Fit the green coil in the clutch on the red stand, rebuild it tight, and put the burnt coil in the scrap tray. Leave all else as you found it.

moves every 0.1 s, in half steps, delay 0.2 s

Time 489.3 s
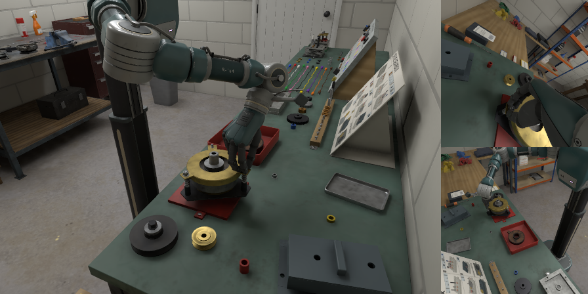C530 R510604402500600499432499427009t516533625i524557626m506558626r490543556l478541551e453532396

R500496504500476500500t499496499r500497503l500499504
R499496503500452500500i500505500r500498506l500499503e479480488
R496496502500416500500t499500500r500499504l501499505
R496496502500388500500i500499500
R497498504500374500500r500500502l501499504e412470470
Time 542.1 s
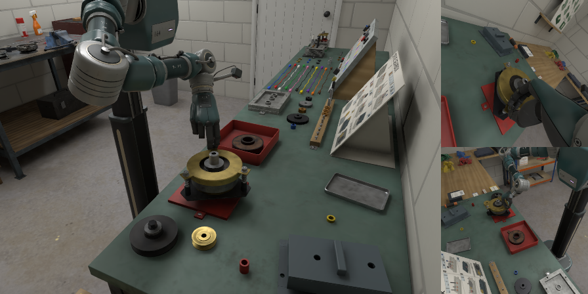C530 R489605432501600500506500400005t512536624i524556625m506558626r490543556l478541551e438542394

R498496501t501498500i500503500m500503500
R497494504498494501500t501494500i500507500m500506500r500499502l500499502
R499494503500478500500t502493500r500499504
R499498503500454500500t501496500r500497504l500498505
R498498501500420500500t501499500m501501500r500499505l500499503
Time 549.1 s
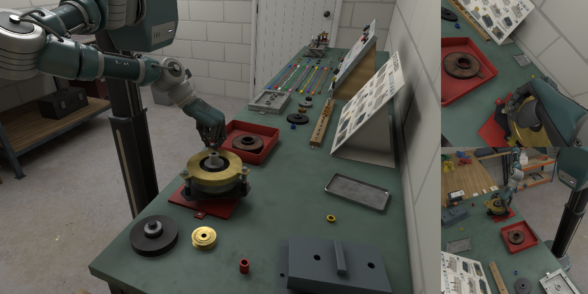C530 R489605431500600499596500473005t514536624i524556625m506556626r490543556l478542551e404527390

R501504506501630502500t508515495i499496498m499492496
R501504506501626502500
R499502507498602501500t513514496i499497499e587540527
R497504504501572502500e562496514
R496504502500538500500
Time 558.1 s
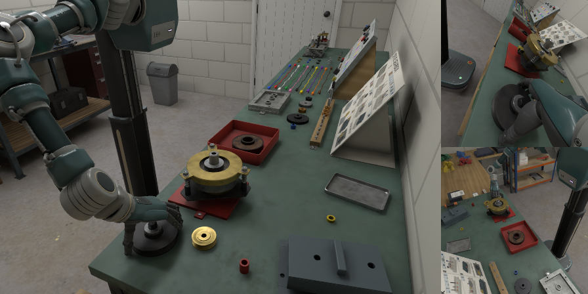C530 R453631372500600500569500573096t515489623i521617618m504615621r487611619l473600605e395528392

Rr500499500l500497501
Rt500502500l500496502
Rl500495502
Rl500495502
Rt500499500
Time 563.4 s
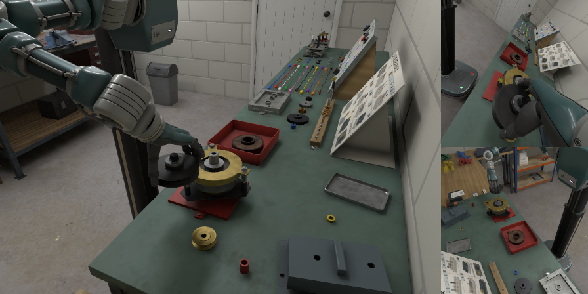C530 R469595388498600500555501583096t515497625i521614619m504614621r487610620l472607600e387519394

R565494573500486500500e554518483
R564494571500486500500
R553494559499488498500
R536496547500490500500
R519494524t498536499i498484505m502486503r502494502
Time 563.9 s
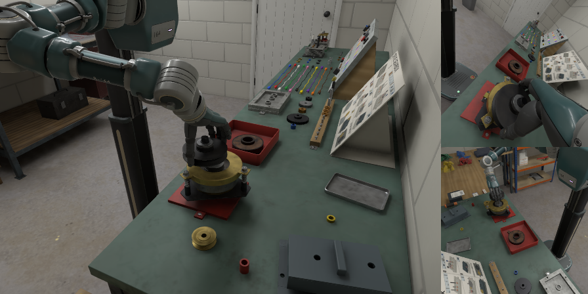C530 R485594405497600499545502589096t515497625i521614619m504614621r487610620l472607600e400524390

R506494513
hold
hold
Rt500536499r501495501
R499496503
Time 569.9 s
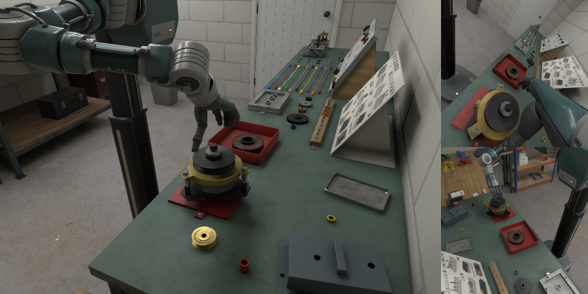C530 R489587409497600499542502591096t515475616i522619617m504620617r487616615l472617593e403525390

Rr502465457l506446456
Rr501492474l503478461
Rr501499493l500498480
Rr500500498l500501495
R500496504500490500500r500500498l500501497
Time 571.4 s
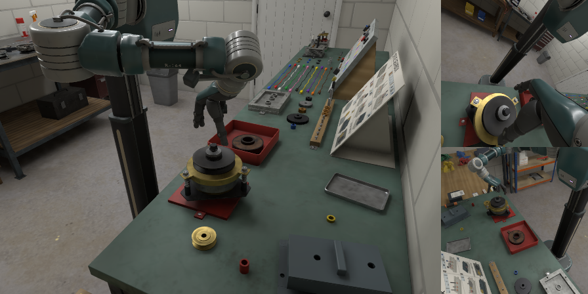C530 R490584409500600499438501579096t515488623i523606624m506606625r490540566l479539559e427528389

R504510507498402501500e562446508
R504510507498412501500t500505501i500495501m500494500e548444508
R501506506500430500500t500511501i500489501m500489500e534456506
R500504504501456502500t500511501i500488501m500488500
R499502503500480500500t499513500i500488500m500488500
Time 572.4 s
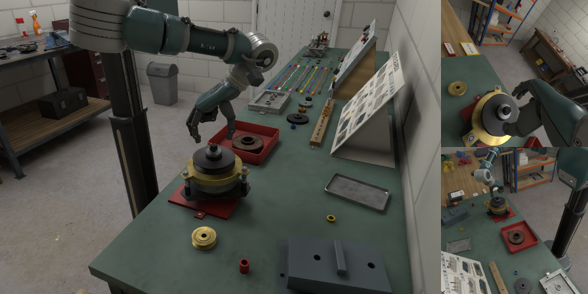C530 R491587410499600500400499496058t515510624i523583626m506583625r490540566l479539559e443517391

Rt500509500i500489500m500489500
Rt500508500i500494500m500495500
Rt500503500i500496500m500497500
Rt500499500
Rt501504499i499496499m500496499r500500499l500500499
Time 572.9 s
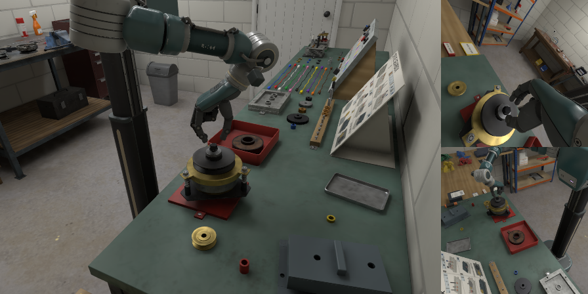C530 R491587411499600500400499496028t515525625i524568626m506568625r490540566l479539559e444517391

Rt500502500i500500499m500499500l500500501
Rt500505499i500498499m500498499l500500499
Rt500500501i500502500m500501500l500500501
Rt500499500
R499502503
R500516504
R500528504
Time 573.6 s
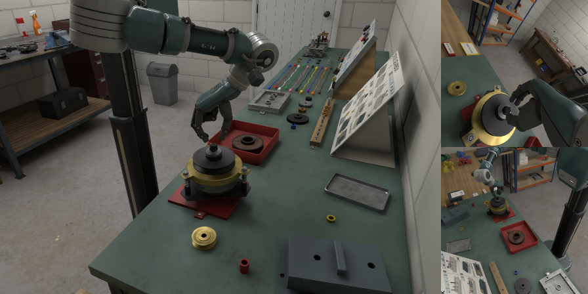C530 R491587411499600500400499496024t515527624i523566625m506566625r490540566l478539560e444517391

R500530504
R499522503t500503500i500499500m500498500
R499512503t500505500i500497500m500496500
hold
Rt500504500i500497500m500496500
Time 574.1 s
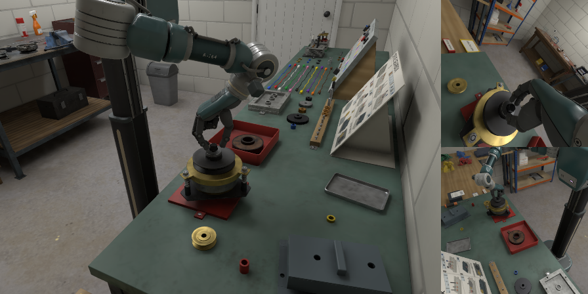C530 R491593411499600500400499496023t515528624i523566625m506566625r490540566l478539560e445520392

Rt500503500i500497500m500496500
Rt500504500i500497500m500496500
Rt500504500i500497500m500501500
Rt500501500i500501500m500499500
Rt501506498i500498500m500497499r500500499l501500499
Rt501511496i499495498m500493497r500500497l501500497
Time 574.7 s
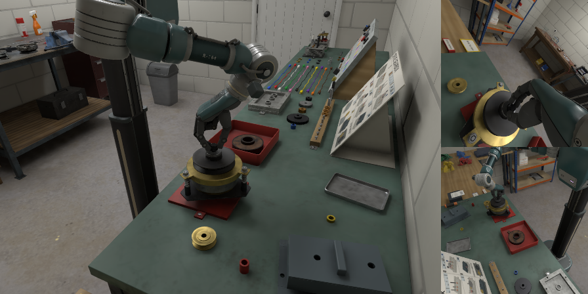C530 R491593411499600500400499496013t515533625i524562625m506561625r490540566l478539560e445520392

R499498503500512500500m500494497
R499498503500532500500t501511497i499494498m500492497r500500497l501500497e495498498
R498498501499566498500r500500497l501500497
R498498501499598498500
R498498501500620500500i499496499r500500497l500500498e445508487
R496498502500628500500t502512496i499495499r500501497l500500498
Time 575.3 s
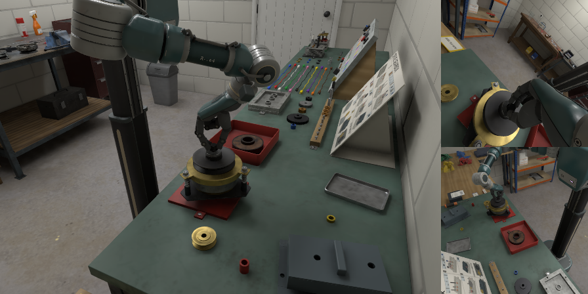C530 R491593411500600500403500526011t514535624i523561625m507561626r490540561l479539555e444520391

R496498502500630500500t503514495i499494498m499491496l500500498
R497498504500628500500t503516495m499490496r500501498l500501498e403502489
R497498504500628500500r500501498
R497498504499628498500l500501499
R497498504499630498500r500501499l500501499
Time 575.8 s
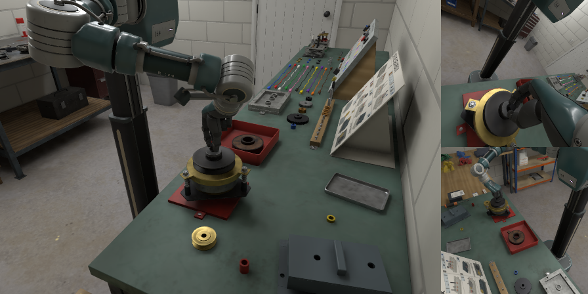C530 R491594410499600500478500598010t514535624i523560625m506560625r490541558l479540552e426522388

R497498504499630498500
R498498505500618500500
R498498505499598498500t504515494r499501499l500501499
R498500505499584498500
R499498507499576498500
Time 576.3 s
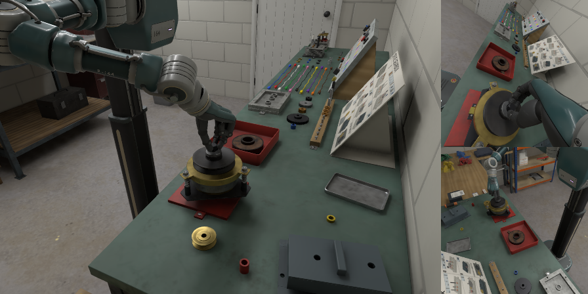C530 R490594410499600500575501566010t514535624i523561625m506560626r490542556l478541551e399520390

R499498507500572500500
R499498507500570500500
R499498507500570500500
R499498507500572500500
R502498508500576500500
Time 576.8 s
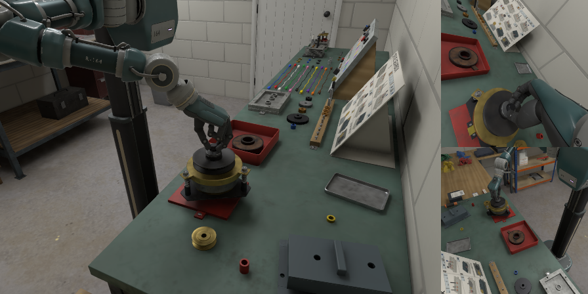C530 R490594410499600500600501508010t515535624i523561625m506559626r490543556l478542551e390519393

R502498508498580501500
R502498508498588501500e557508481
R504498507500602500500e587508477
R503498505500616500500
R504498505501626502500
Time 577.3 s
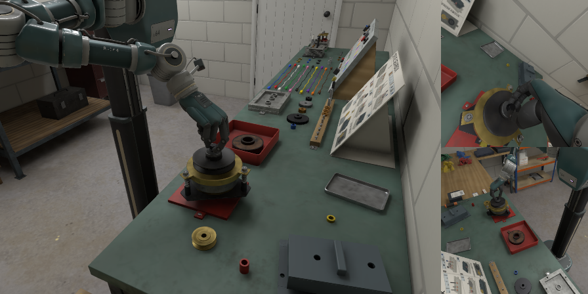C530 R490594410500600500581500442010t515535624i523561625m506559626r490543556l478542551e396521391

R504498505499628503500
R504498505499628503500e630522506
R504498503498618501500t502510497i499497499m500495497
R504496503498592501500t501501500i500499500m500499500
R501496502498560501500t501499500i500501500m500501500
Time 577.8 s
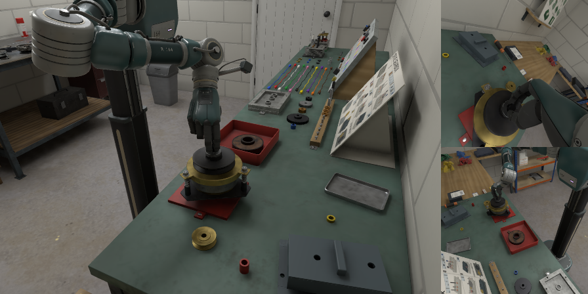C530 R491594411500600500488500401010t514535624i523560624m506559625r490543556l478542551e427526389

R501496502501528502500t502498500i500502500m500501500
R499498503501508502500t502498500i500503500m500502500
R499498503t501498500i500503500m500503500
R499498503498490501500t501496500i500503500m500505500
R499498503500474500500i500501500m500503500
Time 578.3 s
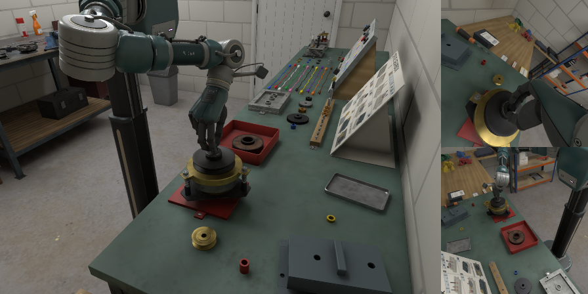C530 R491594411500600500454500411016t514531624i523563625m506562626r490543556l478542551e436529390

R497500504500448500500m500503499r500498502l500499501e467480492
R497498504500414500500i500501500r500498506l501498505
R497498504500386500500i500502501r500499505l501498504
R495498504500374500500t500499500m501501500r500500503l501499506
R495498503499372498500r500500505
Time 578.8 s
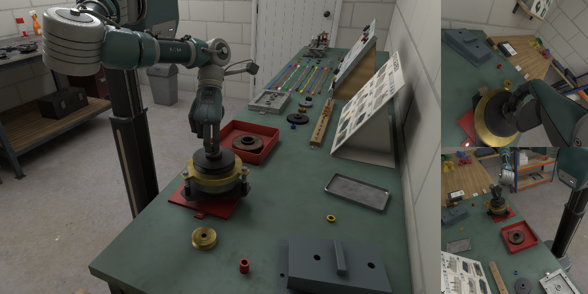C530 R491594411500600500496500400023t515528624i523565625m506566625r490541559l478540553e430526389

R497498504499374498500l501499504
R499498503499380498500r500500504l500500502
R501498502499396498500l500500501
R500498500502410499500r500500501
R499498503502418499500
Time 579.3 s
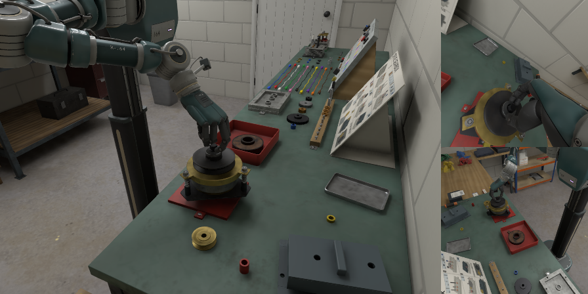C530 R490594411499600500585501448025t515527624i523567626m507567625r490541565l479539559e400521390

R500498500502424499500
R500498500501428497500
R500498500501430497500
R499500503499430498500
R499500503500426500500
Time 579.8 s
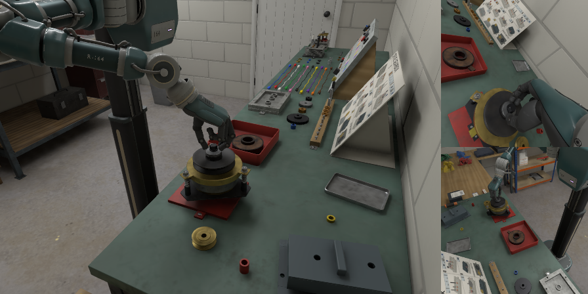C530 R490594411499600500599501513025t515527624i523567626m507567625r490540566l478539559e390519393

R500498504500422500500
R502498504502418499500
R500498504500402500500e571500481
R500500504500384500500
R502496504499372498500e610502484
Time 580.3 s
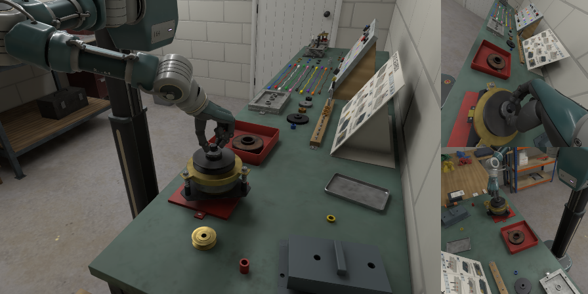C530 R491594410499600500571501571025t515527624i523567626m507567625r490540566l478539559e397520391

R501500506500370500500
R500498504500370500500e613504498
R497500504499370503500
R499498503498370501500e601496511
R499498503498370501500t500501501i500496500m500498501
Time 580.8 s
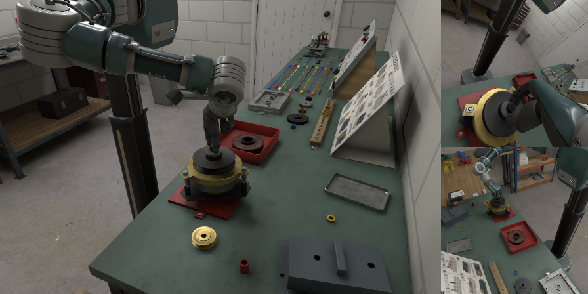C530 R491594411500600500471500596025t515527624i523567626m507567625r490540566l478539559e422521388

R499498503498372501500t500504501i500494500m500496501e574490515
R497500504498376501500t500504500i500494500m500495500
R499500503498400501500t500506500i500494500m500494500
R499500503497430499500t500506500i500499500m500494500
R498500501497464499500i500500499m500494500
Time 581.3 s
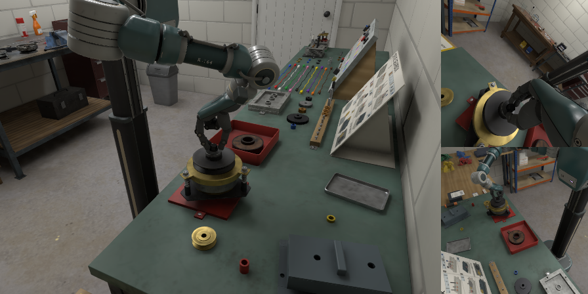C530 R491593411500600501402499519017t515530625i524562626m507563626r490540566l478539559e442520391

R498500501497486499500t500503499i500495499m500497499
Rt500509497i499492498m499495497r500500498l501500499
Rt501513495i499491498m499494496r500500497l501500497
Ri499493498e505494502
Rr500500497l501500497
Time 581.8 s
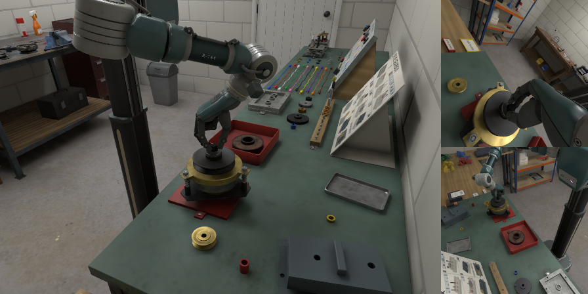C530 R491594411500600500400500496012t515533625i524559626m506560626r490540565l479539559e445520392

Rr500500497
R499498503500500500500m500493497l500500498
R499498503500510500500r500500497l500500498
R499498503500530500500
R499498503500562500500r500501497l500501498e487500495
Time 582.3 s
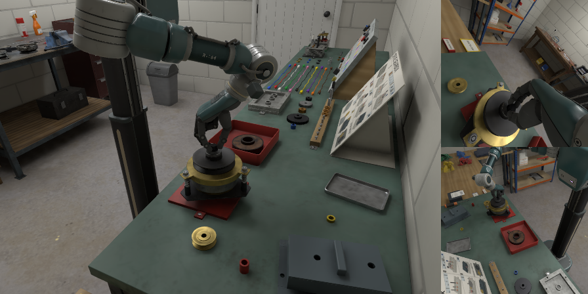C530 R491594411500600500400500496011t515533624i524559626m506560626r490540561l479539555e445519392

R499498503500596500500
R499498503500618500500
R497498504500626500500t503512496i498493497r500501498l500501499
R497498504499628498500t504513496i498492497m500492496e415502486
R497498504499628498500r500501499l500501499
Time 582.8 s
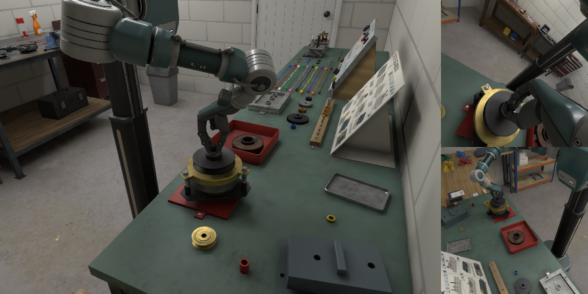C530 R491594410499600500422499563011t514534624i524559626m506560626r490541558l478540552e439521390

R497496504500628500500t504514495r500502499
R497498504500628500500t504516495i498491497m499491496
R497498504500628500500t504517495
R497498504499628498500
R497496504499618498500
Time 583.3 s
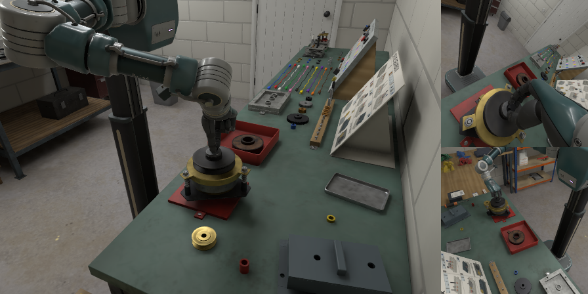C530 R491594410498600500521500598011t515533624i524558625m506560626r490543556l478542551e416521388

R498496505499598498500
R500498504499584498500
R500498504498576501500
R500498504500574500500
R500498504500572500500
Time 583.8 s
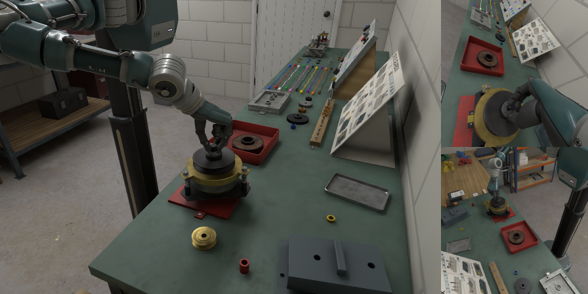C530 R490594410499600500590501544010t515534624i524559626m506559626r490543556l478542551e394520392

R498498505500570500500
R501498506500572500500
R500498504500576500500
R500498504499580498500
R502498504498586501500
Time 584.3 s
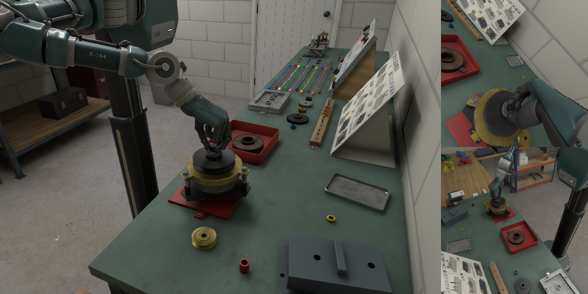C530 R490594411499600500599501484010t515533624i524558626m506559626r490543556l478542551e390520393

R502498504498602501500e584506477
R502498504500616500500
R502498504500626500500e637512484
R502498504499630503500
R503498501499630503500e631522505
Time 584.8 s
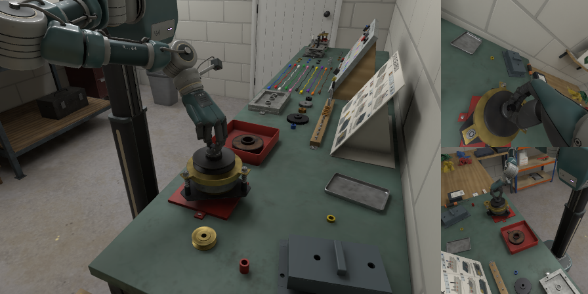C530 R491594411501600501553500416010t515533624i524558626m506559626r490543556l478542551e406522389

R501498502499620503500t503511497i498494498m500494497
R501498502499594503500t501503499i500499499m500499499
R499498503499564503500t501499500i500501500m500501500
Rt500498500i500502500m500501500e520498504
Rt500498500i500503501m500501500
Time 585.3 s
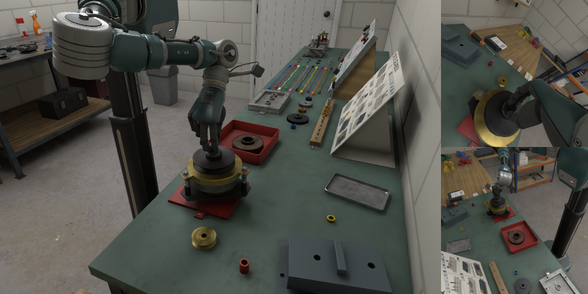C530 R491594411500600500462500408011t515533624i524558625m506560626r490543556l478542551e434528390

Rt500497500i500504500m500502500
R499498503501494502500t500494500i500507500m500507499r500499502l500499501
R499498503500478500500t500496500m500505499r500496504l500500503
R499498503500452500500r500499505l500499503
R497500504500416500500r500499503l501497504
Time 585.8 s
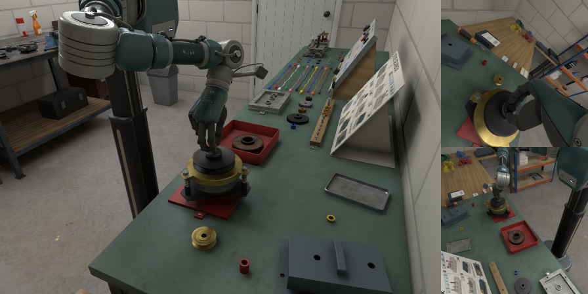C530 R491594411500600500457500410022t515528624i524564625m506566626r490543557l478541552e437527390

R497500504500388500500r500501505l501498505
R497498504500374500500
R497496504499372498500
R497498504499374498500r500500502l500500502
R497498504499378498500
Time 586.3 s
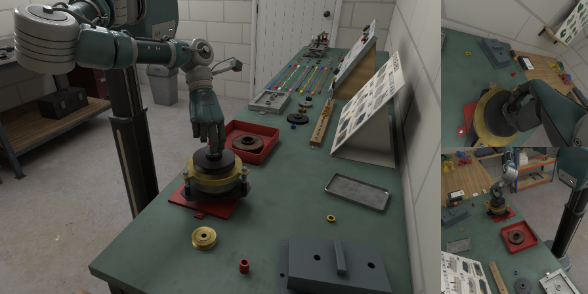C530 R491594411499600500537501407025t515527624i524567625m506567625r490541564l479539558e420524388

R498498501502394499500r500499501
R500498500502410499500
R501498502502418499500r500499501
R501498502501422497500
R500498500501428497500
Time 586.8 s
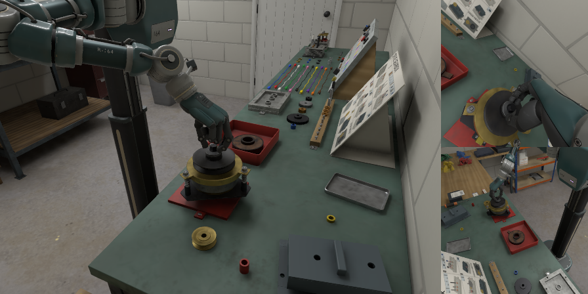C530 R490594411498600500596502473025t515527624i524567625m506567625r490541566l478539560e393520392

R498498501501430497500
R498500501500430500500
R501500502500426500500
R500498504500424500500
R500498504501420497500e546500484
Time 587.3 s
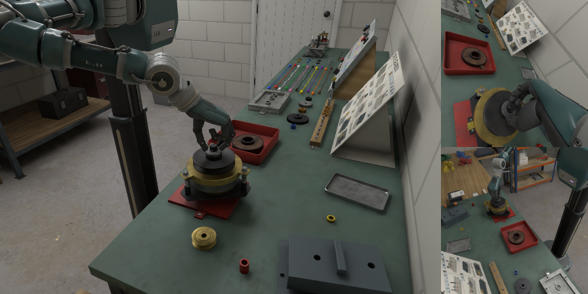C530 R490594410499600500594501535025t515527624i524567625m506567625r490540566l478539560e391520393

R500498504500404500500
R500498504500384500500e592498479
R501500506500372500500
R502498504500370500500
R500498504500370500500
